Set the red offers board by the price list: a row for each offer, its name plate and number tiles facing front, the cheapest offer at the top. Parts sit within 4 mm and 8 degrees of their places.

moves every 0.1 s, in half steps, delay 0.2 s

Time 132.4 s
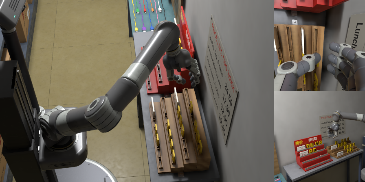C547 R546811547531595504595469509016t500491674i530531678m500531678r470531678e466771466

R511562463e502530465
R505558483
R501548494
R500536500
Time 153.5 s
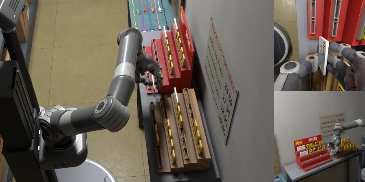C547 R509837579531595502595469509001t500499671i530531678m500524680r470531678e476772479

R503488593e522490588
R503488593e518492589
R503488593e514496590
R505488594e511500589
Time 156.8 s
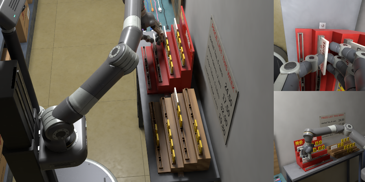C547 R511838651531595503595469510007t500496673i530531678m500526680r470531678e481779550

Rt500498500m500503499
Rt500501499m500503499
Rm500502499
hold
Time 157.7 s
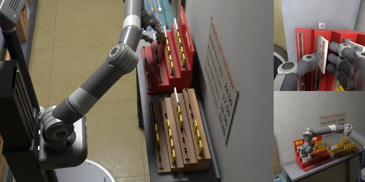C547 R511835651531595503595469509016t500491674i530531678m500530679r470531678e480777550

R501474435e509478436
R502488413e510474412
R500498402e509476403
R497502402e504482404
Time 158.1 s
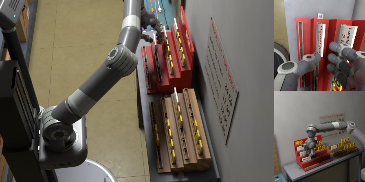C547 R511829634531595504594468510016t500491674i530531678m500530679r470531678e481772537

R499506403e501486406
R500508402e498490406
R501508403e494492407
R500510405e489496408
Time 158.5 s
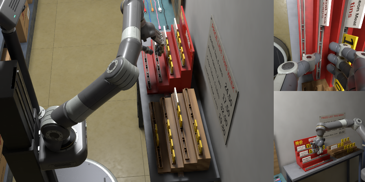C547 R511830615532595504594468510016t500491674i530531678m500530679r470531678e482769514

R500510405e485500409
R500508402e482504409
R500508402e479508411
R501508403e475510412
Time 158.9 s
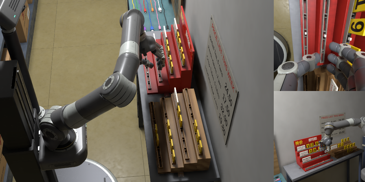C547 R511832591532595504594468510016t500491674i530531678m500530679r470531678e479769493

R500508405e470514413
R499510403e466516414
R500510402e463518417
R501508403e459522418
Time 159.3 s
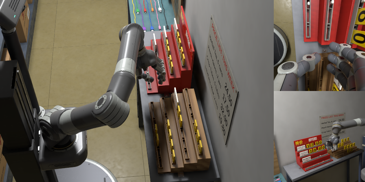C547 R511834572531595504594468510016t500491674i530531678m500530679r470531678e472772472

R501508403e454524421
R500510405e449526425
R500510405e443528427
R500510405498502501500e438528434
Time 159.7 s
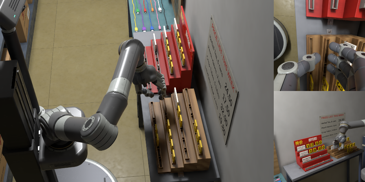C547 R511836551531595504594468510016t500491674i530531678m500530679r470531678e462778453

R500512405e435530437
R500516405e435532442
R500522415e440530451
R500526430e448526462
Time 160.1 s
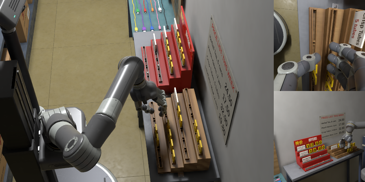C547 R511839529531595504595469509016t500491674i530531678m500530679r470531678e447786438

R500534456e470522476
R500538482e493518488
R501534494e503512495
R500524500e505508496
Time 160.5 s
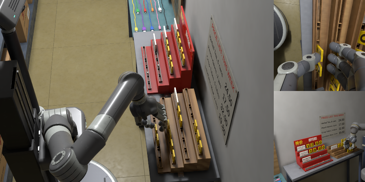C547 R511846519531595504595469509016t500491674i530531678m500530679r470531678e440792432

R498514501
R500508500
hold
hold
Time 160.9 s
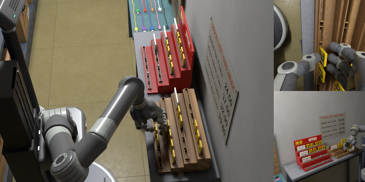C547 R511850518531595503595469509016t500491674i530531678m500530679r470531678e440793431

hold
Rt500509494m500497501
hold
Rt500508495m500497501
Rm500497501
Rt500502499m500496500
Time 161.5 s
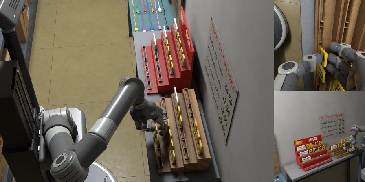C547 R511850518531595503595469509007t500498670i530531678m500528679r470531678e440793431

Rm500496500
Rm500495499
Rm500495500
Rt500501500
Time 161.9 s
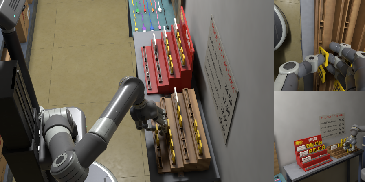C547 R511850518531595503595469509002t500500669i530531678m500525680r470531678e440793431

Rt500501501
hold
hold
R500490500
R500476503
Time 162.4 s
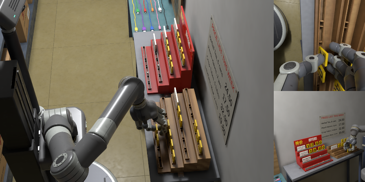C547 R511850518531595503595469509001t500500670i530531678m500524681r470531678e440793431

R501458504
R500448513
R500446544e528466531
R502454578e556460550
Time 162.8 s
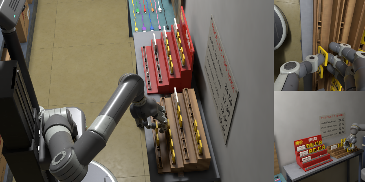C547 R511843519531595503595469509001t500500670i530531678m500524681r470531678e440789433

R504470597e569458562
R502482601e571462568
R501488602e568466571
R502488604e562468576
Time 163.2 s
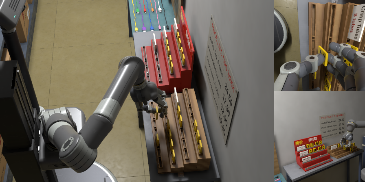C547 R512834537531595503595469509001t500500670i530531678m500524681r470531678e454780447

R502488604e557470580
R502488604e553472584
R504488603e547474586
R502488601e541478588
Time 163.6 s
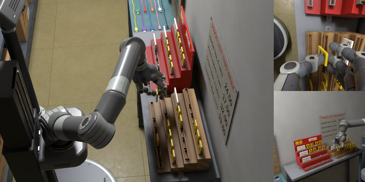C547 R512832560530595502595470509001t500500670i530531678m500524681r470531678e467772466

R502490601e535482590
R502490604e532486593
R502488604e527488594
R502488601e523492595
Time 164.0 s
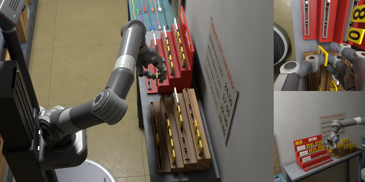C547 R512829583530595502595470509001t500500670i530531678m500524681r470531678e475767487

R504488603e519498596
R504490603e514502597
R504492603e513506598
R504494600e509510596
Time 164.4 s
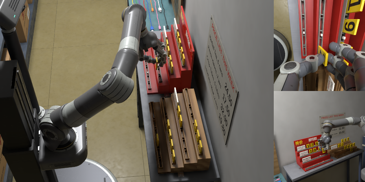C547 R513827606530595502595470509001t500500670i530531678m500524681r470531678e478766510

R502508588e510518585
R501524571e512524565
R504534543e515522537
R504538517e516518510
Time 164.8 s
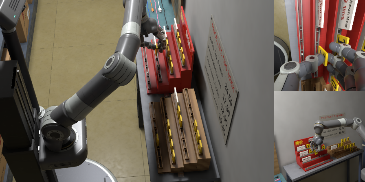C547 R513827627530595502595470509001t500500670i530531678m500524681r470531678e480769529

R504528502e513512497
R502518499e509508495
Re505504496
R500502497
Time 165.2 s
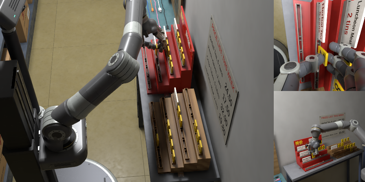C547 R513833631531595503595469509001t500500670i530531678m500524681r470531678e483772531

hold
R500500500
hold
R500502500500500497500
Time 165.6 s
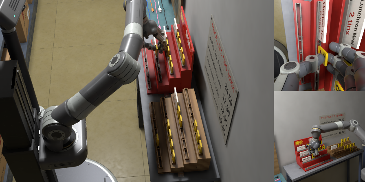C547 R513834631531595503595469509001t500500670i530531678m500524681r470531678e483772530

R502506499499500496500
R500510500
R500514500
R500516500
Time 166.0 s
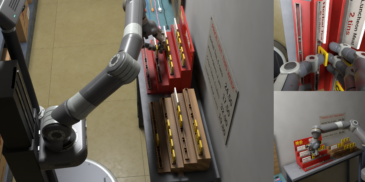C547 R513835631533595503594467509001t500500670i530531678m500524681r470531678e483772531

R500516500
R500510500
hold
hold
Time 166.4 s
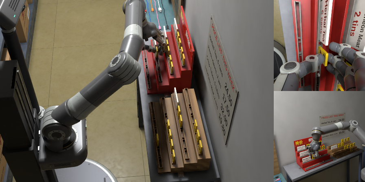C547 R513839631533594503594467509001t500500670i530531678m500524681r470531678e484773531

hold
Rt500491505m500505500
Rt500488506m500504500
Rt500488505
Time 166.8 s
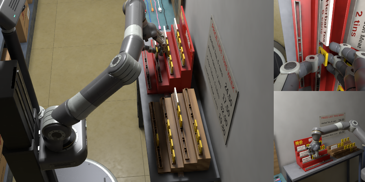C547 R513839631533594503594467509001t500500670i530531678m500524681r470531678e484773531

Rt500494502m500503499
Rt500500499m500503499
Rm500503499
Rm500503499
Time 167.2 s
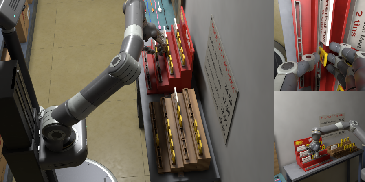C547 R513839631533594503594467509016t500489675i530531678m500529680r470531678e484773531

Rt500502499
Rm500500499
hold
Rm500499499
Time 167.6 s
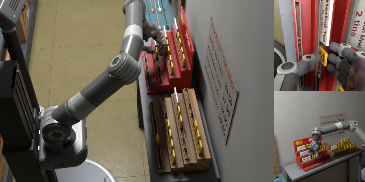C547 R513839631533594503594467509016t500491674i530531678m500530679r470531678e484773531

hold
R500498500
R500484500
R500470497
R499460483e490486485
R504458463
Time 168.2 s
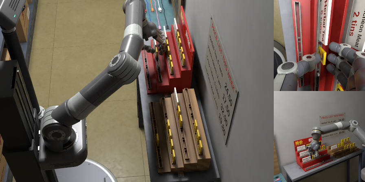C547 R513835631533594503594467509015t500491674i530531678m500530678r470531678e482771530

R508470434
R509484410e492482414
R510494399e493490403
R510500399e489494404
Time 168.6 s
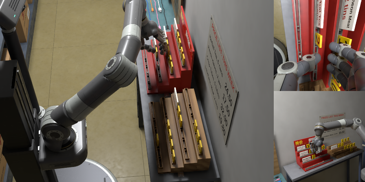C547 R515829617533594503594467509015t500491674i530531678m500530678r470531678e480767517

R509502400e485496406
R509504400e481500407
R510504399e478504410
R510504399498500504500e474508411
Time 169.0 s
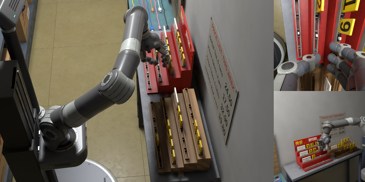C547 R517829595533594504594467509015t500491674i530531678m500530678r470531678e477766495

R510504399e470510413
R510504399e467514416
R509504400e463516417
R510504399e458518420
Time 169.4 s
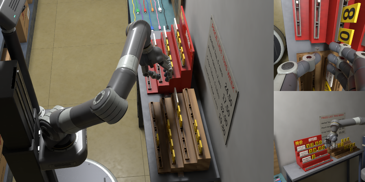C547 R519830572532595504594468509015t500491674i530531678m500530678r470531678e471769475

R510506399e455520423
R509506400e452522428
R509504400e448522434
R510504399e447522438
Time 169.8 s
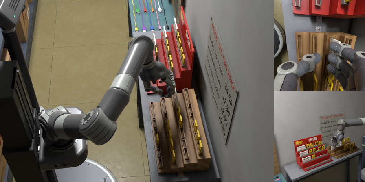C547 R521831550532595504594468509015t500491674i530531678m500530678r470531678e461774457

R510502399e445522442
R509504400e443522449
R509504400e442522454
R510506402e443522459
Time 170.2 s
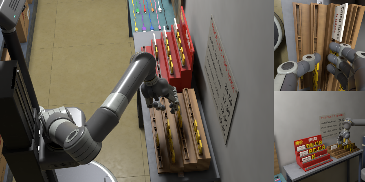C547 R523831527532595504594468509015t500491674i530531678m500530678r470531678e448780443

R510508402e447522463
R510510402e448522468
R508516411498502501500e453520474
R507524427e465520479
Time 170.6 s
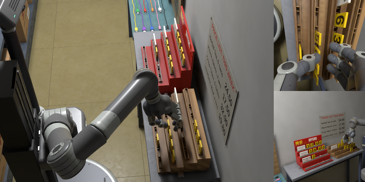C547 R526833505532595504594468509015t500491674i530531678m500530678r470531678e435786433

R505532455498500501500
R502536480
R500532497
R500524500
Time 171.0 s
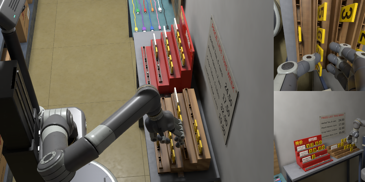C547 R527840494531595503595469509015t500491674i530531678m500530678r470531678e430791430

R500516500
R500510500
hold
hold
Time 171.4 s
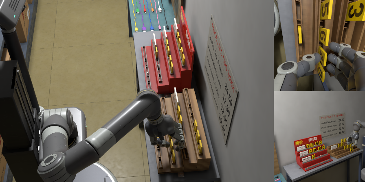C547 R527844494531595503595469509015t500491674i530531678m500530678r470531678e430792429

hold
Rt500509495m500497501
hold
Rm500497501
Rm500497501
Rm500497501
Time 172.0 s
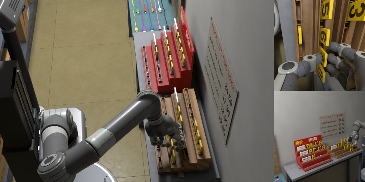C547 R527844494531595503595469509007t500498670i530531678m500528679r470531678e430792429

Rm500496501
Rt500501499m500495500
Rm500495499
Rm500494499
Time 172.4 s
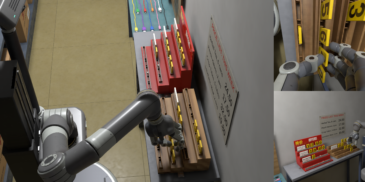C547 R527844494531595503595469509001t500500669i530531678m500525680r470531678e430792429

Rt500501500
hold
Rt500502501
R500498500
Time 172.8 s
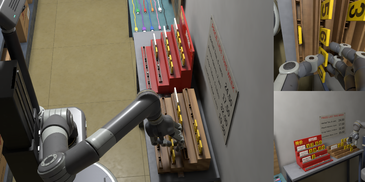C547 R527844494531595503595469509000t500500670i530531678m500523680r470531678e430792429

R500488500
R500476500
R498458501e499486508
R499442506e500478513
R498428520e506462523
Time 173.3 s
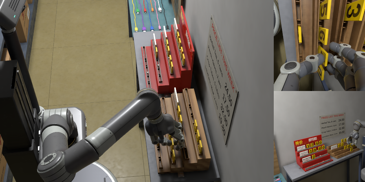C547 R527840494531595503595469509000t500500671i530531678m500524681r470531678e430790430

R496422539e514456530
R495438566e528458534
R493460586e540464537
R491478597
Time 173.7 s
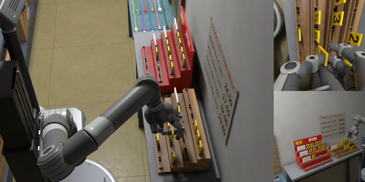C547 R526824500531595503595469509000t500500671i530531678m500524681r470531678e433781436

R491490600
R491498597
R490502598e554484541
R490504598502500499500e557486544
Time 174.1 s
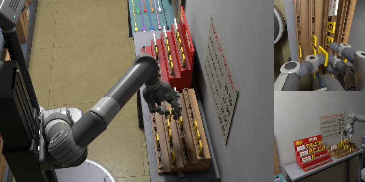C547 R524820522531595502595469509000t500500671i530531678m500524681r470531678e444774446

R491504600e552482551
R491504600e550480558
R490504598e549482560
R490504598
